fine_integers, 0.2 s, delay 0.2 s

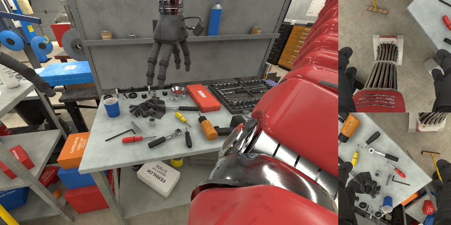R 306 -430 385, 0 0 -100, 0 100 0, 126, tips 18 -74 147, 18 74 147, -18 74 147, -18 -74 147. L 462 -92 402, 0 0 -100, 0 -100 0, 126, tips 18 74 147, 18 -74 147, -18 -74 147, -18 74 147. Camera 75 -73 554, 44 -67 -59, -83 -55 0
30611,-42991,38530,-2,-31416,8,12610,1842,-7381,14669,1842,7362,14675,-1842,7362,14675,-1842,-7362,14675,46226,-9249,40224,31414,3,-7,12610,1842,7400,14657,1842,-7402,14656,-1842,-7403,14656,-1842,7408,14654

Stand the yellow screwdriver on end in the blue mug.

31340,-44755,37794,1093,-31434,122,12014,1842,-6681,14669,1842,6662,14674,-1842,6662,14674,-1842,-6662,14674,46219,-9311,40193,31414,3,-7,12610,1842,7400,14657,1842,-7402,14656,-1842,-7403,14656,-1842,7408,14654
